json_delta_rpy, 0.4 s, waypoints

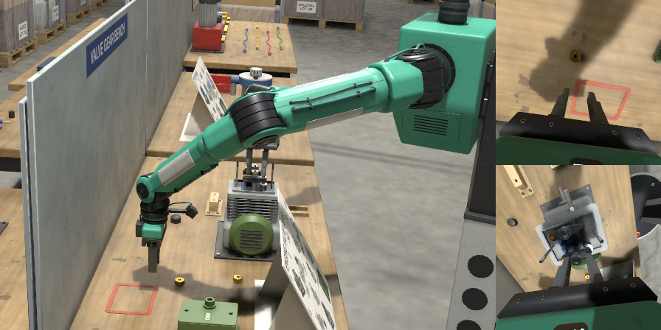R 506 129 233, 1 0 -100, -97 -23 -1, 29. L 626 475 67, 0 0 -100, -38 92 -1, 35. Base. Camera -214 1908 933, 36 -87 -34, -91 -40 6

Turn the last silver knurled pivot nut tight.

{"right": {"position": {"x": 1.7, "y": -1.0, "z": 0.3}, "rotation": {"roll": -0.1, "pitch": 0.2, "yaw": 38.3}}, "left": {"position": {"x": 0.7, "y": -0.3, "z": -0.7}}}
